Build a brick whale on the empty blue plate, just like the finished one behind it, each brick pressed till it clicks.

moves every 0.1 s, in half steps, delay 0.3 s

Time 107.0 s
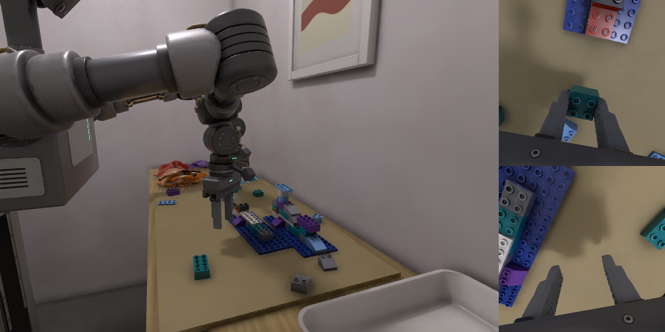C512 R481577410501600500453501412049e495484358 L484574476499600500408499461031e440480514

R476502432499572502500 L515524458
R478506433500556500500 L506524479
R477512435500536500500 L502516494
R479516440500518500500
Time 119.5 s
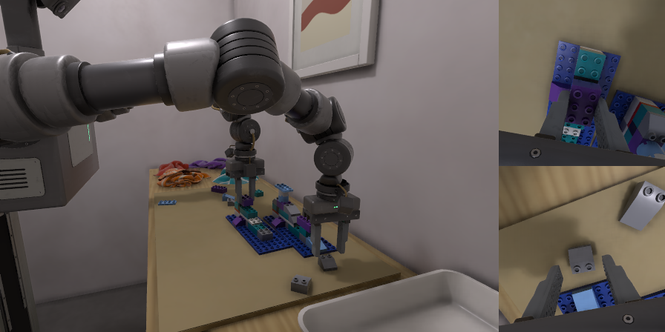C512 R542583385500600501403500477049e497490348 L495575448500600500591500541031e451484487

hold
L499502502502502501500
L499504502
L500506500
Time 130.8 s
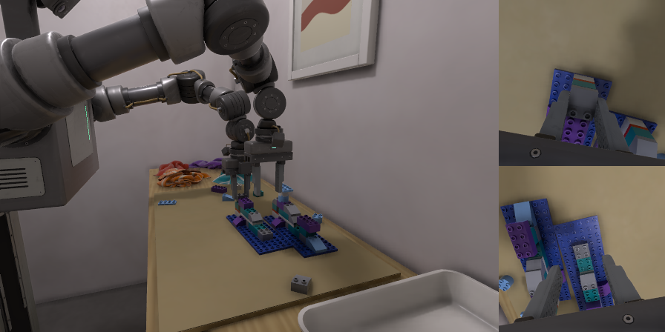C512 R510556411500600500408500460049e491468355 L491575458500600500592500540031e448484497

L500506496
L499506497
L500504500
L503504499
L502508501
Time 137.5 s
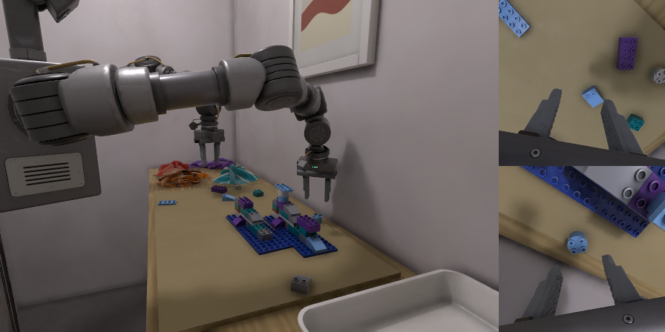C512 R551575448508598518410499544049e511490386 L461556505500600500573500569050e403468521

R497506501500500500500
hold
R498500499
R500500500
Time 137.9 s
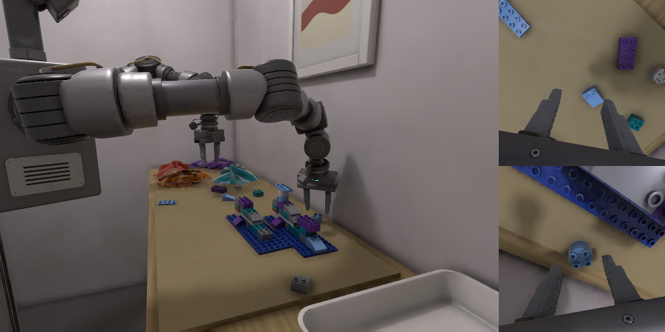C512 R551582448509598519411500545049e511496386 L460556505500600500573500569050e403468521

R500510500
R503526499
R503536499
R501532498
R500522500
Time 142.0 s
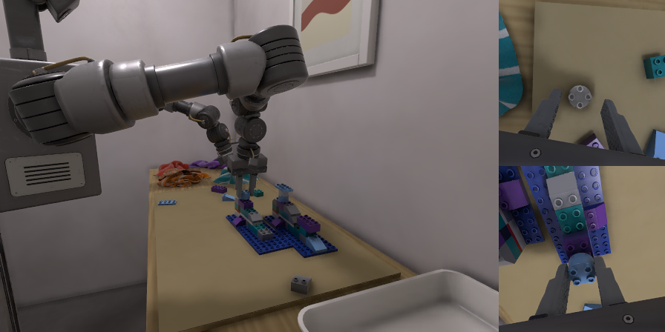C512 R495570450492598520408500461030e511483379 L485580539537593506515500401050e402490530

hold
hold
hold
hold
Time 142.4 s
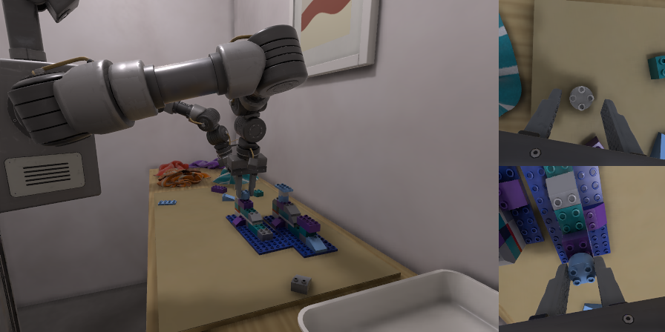C512 R495570450492598520408500462030e511483379 L485582539537593506516501401050e402491530

L500498500
hold
R500500500
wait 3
R500502500497500501500
R500504500
R499504502
R497504501
R497504501
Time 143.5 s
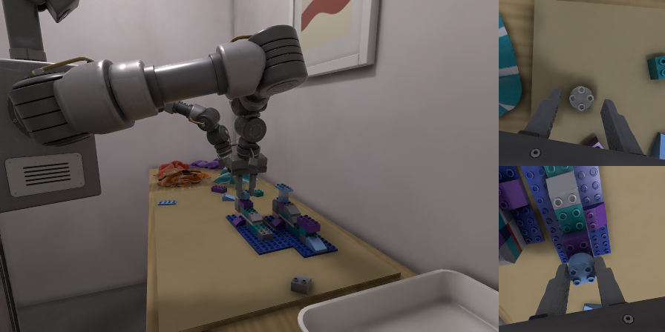C512 R495570450492598519408500462030e511483380 L485582539537593506516501401050e402491530

R498512499
R498522499
R498522499
hold
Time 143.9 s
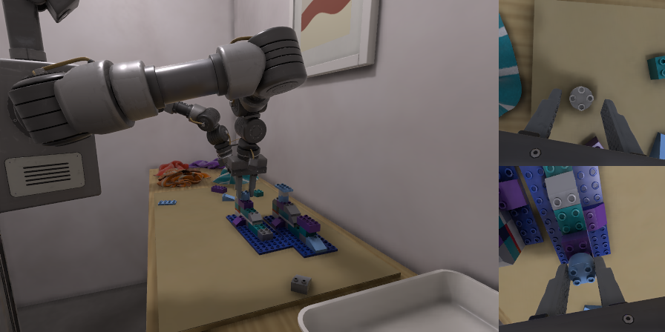C512 R494571451492598519408500462030e511483380 L485582539537593506516501401050e402491530

hold
R500510500 L504518501498500499500
R500504500 L504532501
R500502500 L502536501
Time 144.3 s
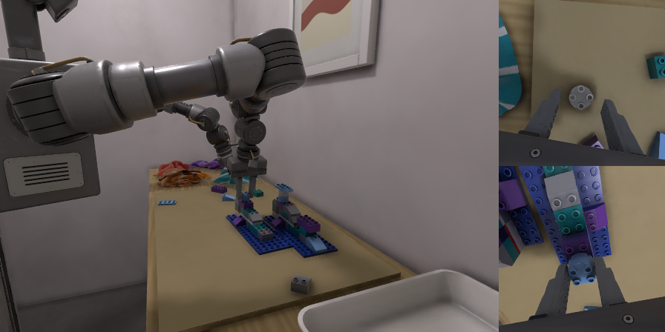C512 R494572451492598519408500462030e511484380 L485581539537593506516501401050e402491530

R500500500 L502528501
L500514500
L500506500
hold
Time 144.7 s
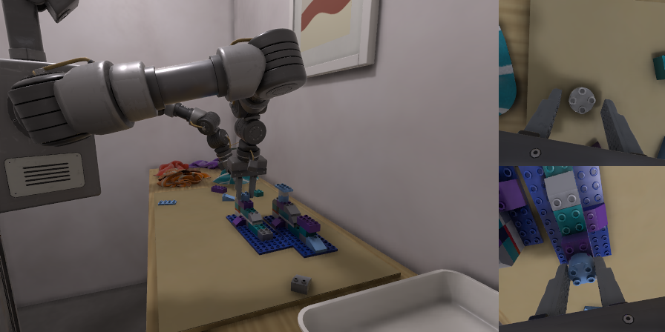C512 R494572451492598519408500461030e511484380 L485587539537593506516500401050e403495530

R498500499500500500519 L500500500500500500460
L500500500500500500460
L500500500500500500460
R500500500
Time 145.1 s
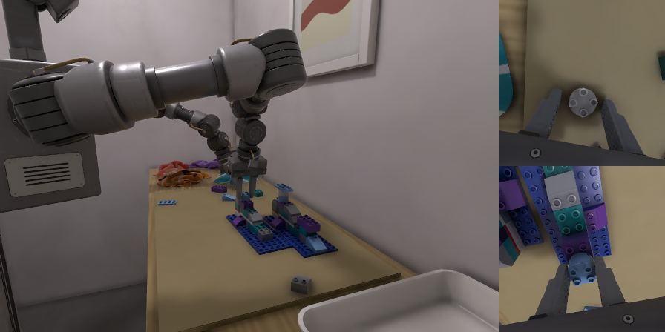C512 R495572451492598519408500461030e511484380 L486588539537593506516500401050e403496530

L498500499
L498500499500500500461
hold
hold
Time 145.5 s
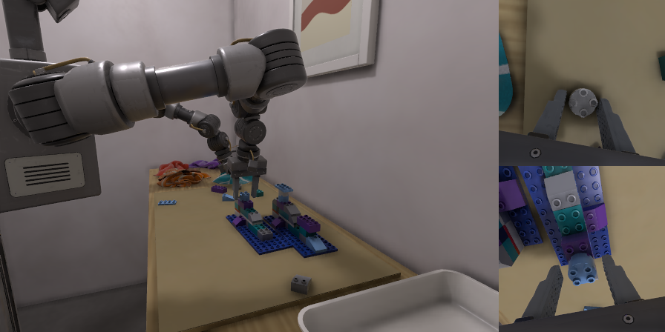C512 R494572451492598519408500461049e511484380 L486588539537593506516500401032e403496530

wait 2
R501480498 L500480496
R502460490 L502460484500502500500
R506446459 L504448452500504500500
R510446427496500499500 L507450419500508500500
R516456401493500497500e498464419 L510456396500516500500
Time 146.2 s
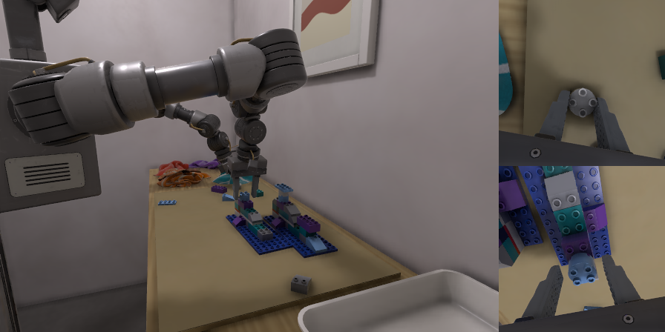C512 R495571450492598519408499461049e511484380 L485587539537593506516500401031e403495530

R519470393487500495500e495466421 L510462390499526502500
R519480389483500493500 L509468392499532502500
R518484391481498493500e488472435 L509472392500536500500
R516488401483498495500e485468446 L508472389500536500500
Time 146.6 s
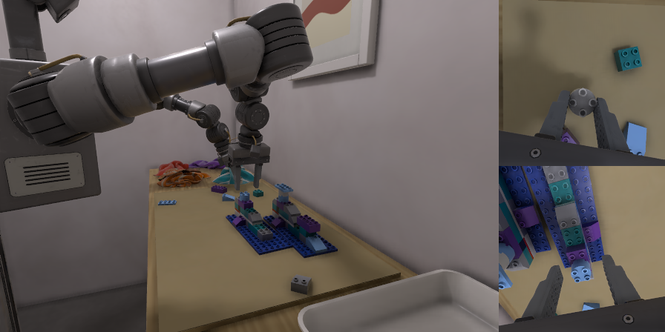C512 R497560438493598517408500462049e511477368 L487577525538593503510500400031e404487528

R514490413484500496500e486472455 L509472387500538500500
R510492437489500496500 L511470388498538499500
R506496459493500497500 L510472390498536499500
R503498482 L509470392500536500500
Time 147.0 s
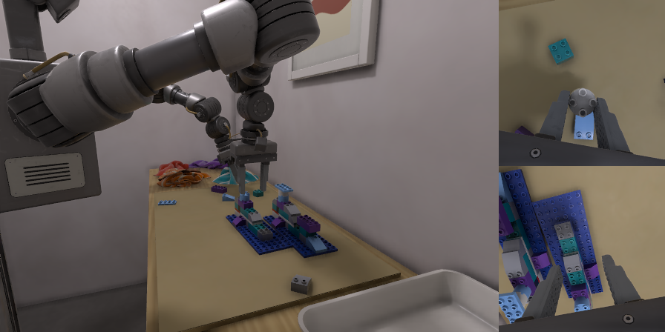C512 R501557416497600506408500461049e509471353 L489571503537593495486500401031e408481521

R500500494 L509470392500536500500
L508472389499530502500
R500500500 L509476392499522502500
L508488400500514500500
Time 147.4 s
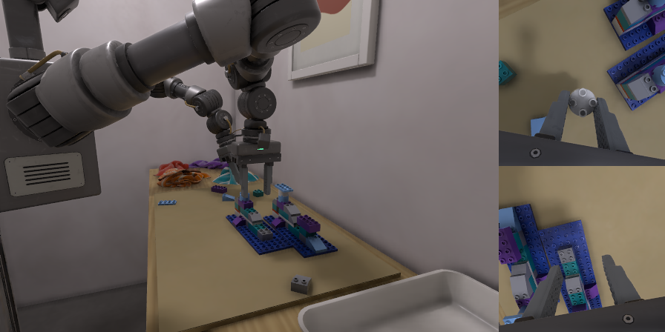C512 R502556407499600500408500461049e508469348 L492565480535593485460500408031e414477512

L507500414e522498446
L505514446498502499500e517506464
L503522477
L500518496
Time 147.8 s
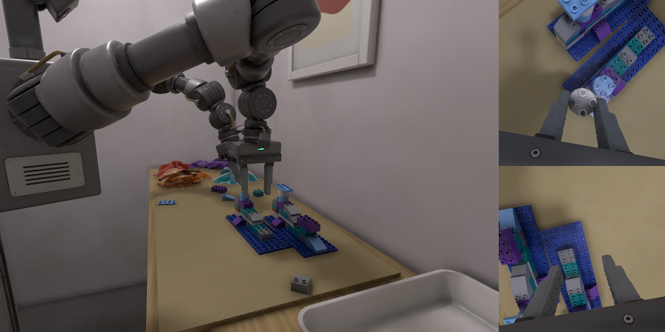C512 R503556406499600500408500461049e508469348 L494561458531593480445500416031e420474500

L499508502
hold
hold
hold
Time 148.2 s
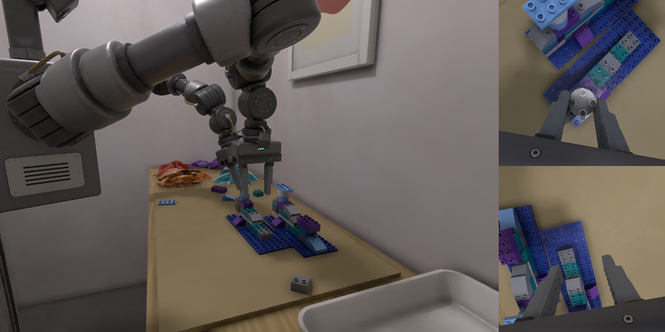C512 R503556406499600500408500461049e508469348 L494564450531593479444499417031e422476495

L500502500
L500504500503502499500
L500506500
L500504500
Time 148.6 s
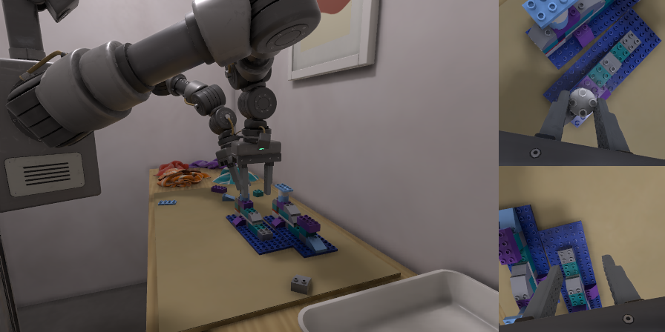C512 R503556406499600500408500461049e508469348 L494564450531593479444499417031e422476495

L499504497
hold
L499508497
L500516500
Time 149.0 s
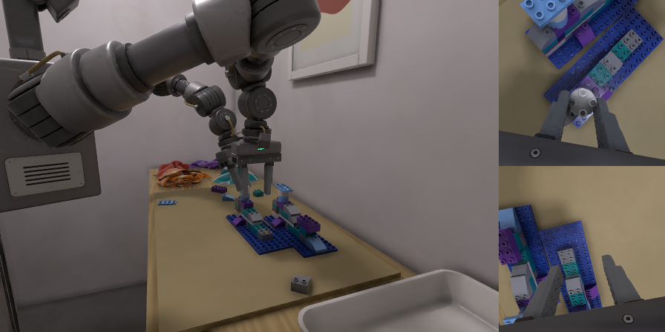C512 R503556406499600500408500461049e508469348 L495565450531593479444500417031e422477494

L500520500
L501522498
hold
L501524498
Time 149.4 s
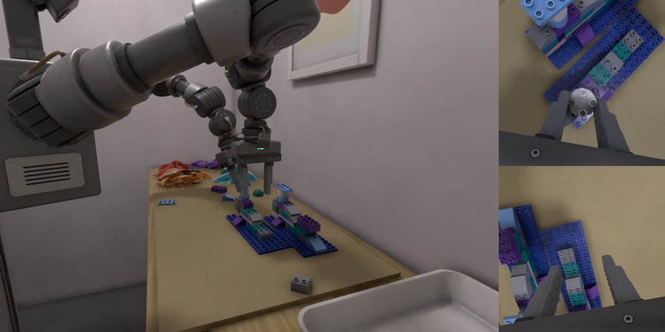C512 R502556406499600500408500461049e508469348 L494566450531593479444501417031e423477494

hold
hold
L500512500
L498504499
L498500499
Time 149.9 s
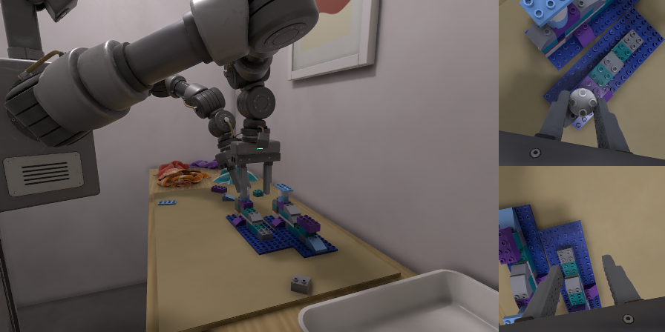C512 R502556406500600500408500461049e508469348 L495566450532592479444501417031e423478495

L498500499501500503519
hold
hold
hold
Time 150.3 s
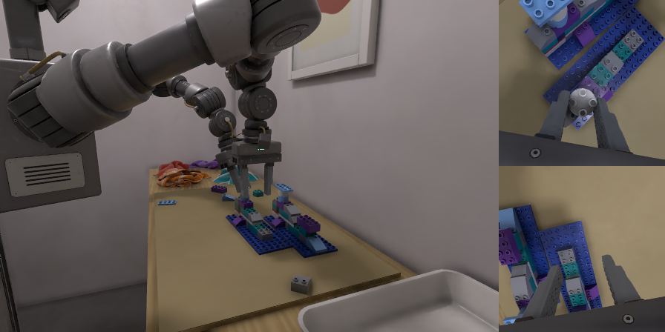C512 R503556406499600500408499461049e508469348 L495566450531593479444501417031e423477495

hold
hold
hold
hold
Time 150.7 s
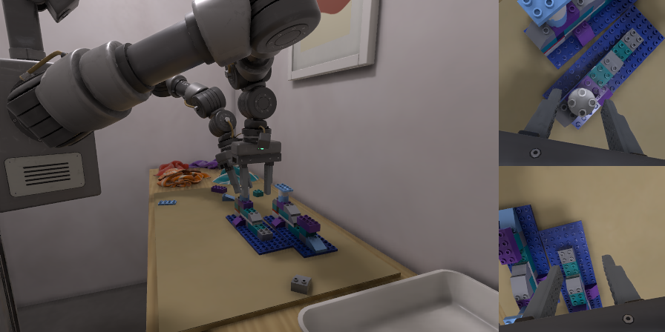C512 R503556406499600500408500461049e508469348 L494566450531593479444500417050e423477494

L499480504
R497500503 L492460510
R486504514498494499500 L471450534
R468508530498486499500 L447454556
R448512554500476500500 L432468576502500505500
R431518574500466500500 L427484585503500508500
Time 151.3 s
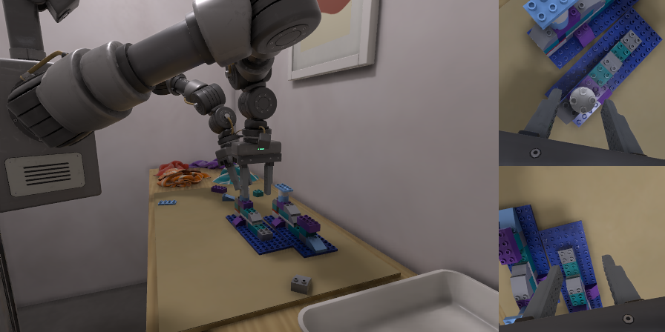C512 R503556407499600500408499461049e508469348 L494562451531593480444500417050e422475495

R427520580500462500500e498492607 L425496584505500509500
R425522580500460500500e491494613 L425500584505500509500
R422522581502460501500e485500612 L425500584507500509500
R422522581502460501500e478504612 L425502584506500511500
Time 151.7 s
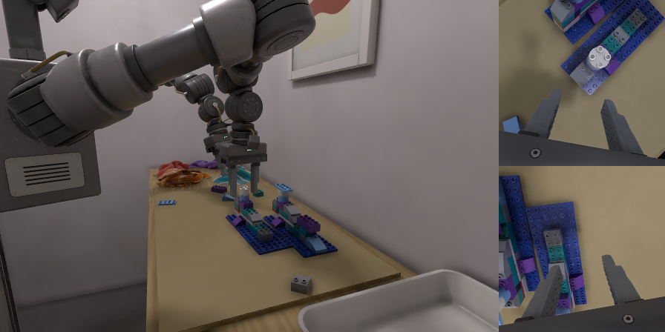C512 R493558416500600500415500447049e508469361 L481556465529594481444500417050e412467509

R422520581500460500500 L425500584506500511500
R424520581500460500500 L425500584506500511500e442480543
R424522581500460500500 L425500584507500509500e439480540
R422522581502460501500 L425500584507500509500e437482539
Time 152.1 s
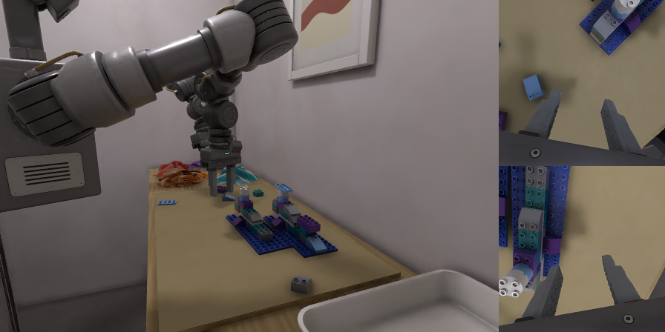C512 R477563433500600500433500425049e505468385 L466555482523596485444500417050e400463521

R422522581502460501500 L425500584507500509500e437486537
R424520581502460501500 L425500584507500509500e438490535
R424520581500460500500 L428500583505500509500e436502541
R425520580500462500500 L428500583505500509500e435512543
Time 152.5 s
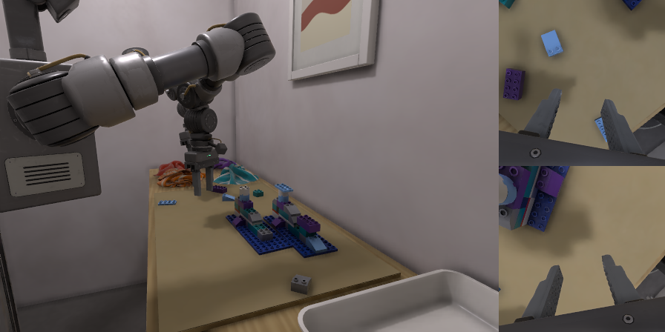C512 R461567449500600499457499410049e496470407 L451556499517598489444500417050e387459529

R422522581500462500500 L425500584507500509500e435512538
R423522579502462501500 L425500584506500511500e438518535
R425522580502466501500 L426500582506500511500e436520535
R427524578503472499500 L428500581507500509500e437526533
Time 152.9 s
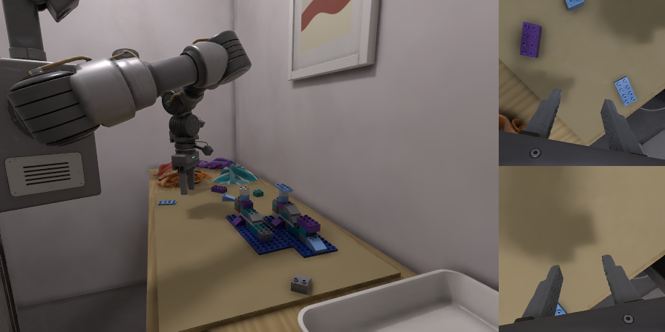C512 R445572465500600499484499401049e482474426 L435555516511599493444500417050e374459538

R434528568503484499500 L436500573507500509500e447518524
R445532555502492501500 L444500564505500509500
R469532535 L460498546504500506500
R487530516 L474498528
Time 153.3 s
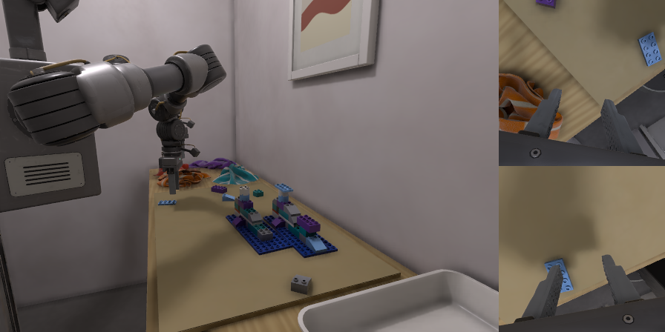C512 R429577482500600499509499400049e465478441 L420556533504600497444500417050e360463545

R497518503 L488498513
L496500505502500501500
hold
R500500500
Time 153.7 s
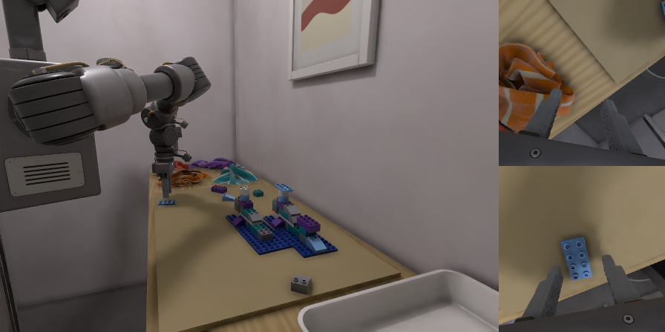C512 R421583490500600500512500401049e456484447 L410556543500600499444500417050e352465547

hold
hold
R498506506e500522504
R494512509500502500500e504542506
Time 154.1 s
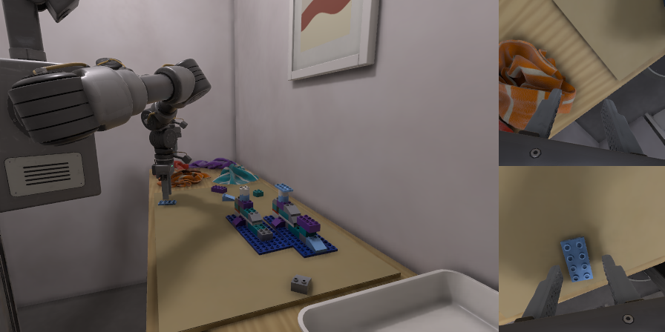C512 R421584490500600500512500401049e456485447 L410556544500600500444500417050e352465547

R495522507e506556507
R499528504e502550505
R499528502e499540504
R498520499e499526502
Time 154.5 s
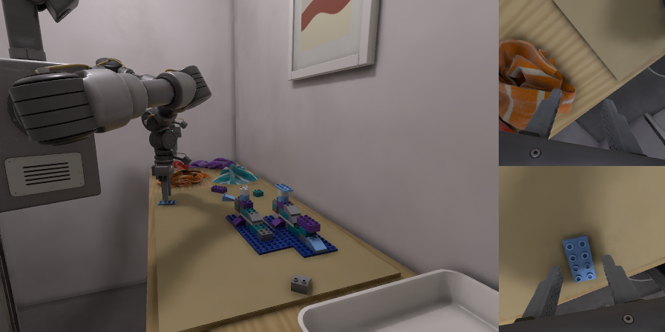C512 R420586491500600500511500401049e456489448 L410556544500600500444500417050e352465547

R500510500e502514501
Re500508500
R501502498
R500498500500500500460
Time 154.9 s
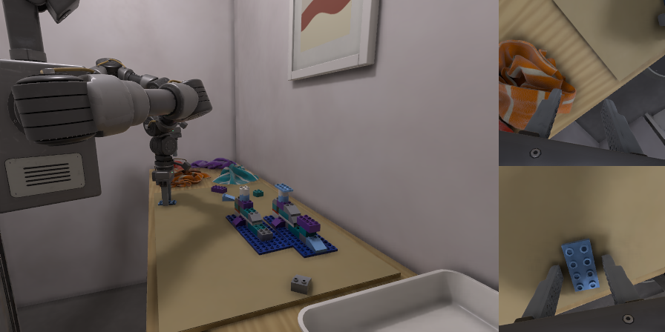C512 R420590491500600500511500401049e457498449 L410555544500600500444500417050e352465547

R500498500500500500460
R498500499500500500460
R501500498500500500460
hold
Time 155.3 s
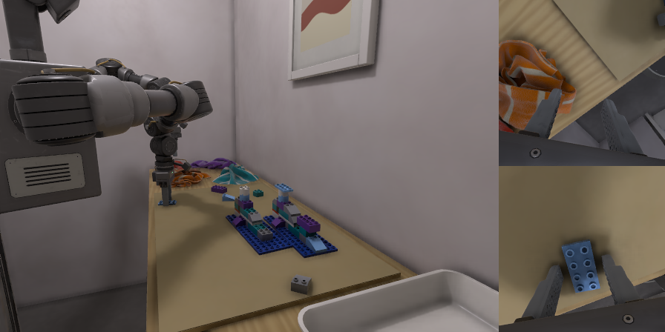C512 R420591492500600500511500401047e457498449 L410556544500600500444500417050e352465547

R500500500
hold
hold
hold
R505482498
